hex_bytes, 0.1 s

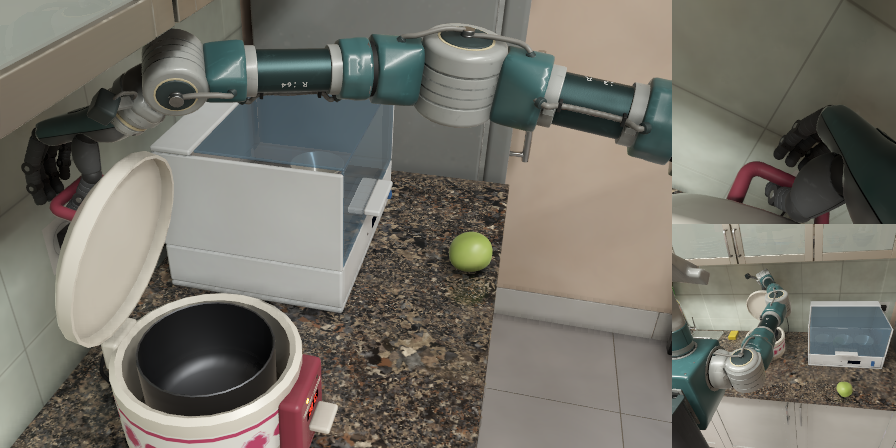R -333 425 721, -30 95 -12, -92 -25 30, 24, tips 15 27 124, 21 66 125, 4 66 125, -13 66 121, -27 69 109. Camera 1687, 0 54 84, 100 0 0

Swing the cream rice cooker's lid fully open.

81580975874E7E17ECC37800800800800800800800800800800800800800800800
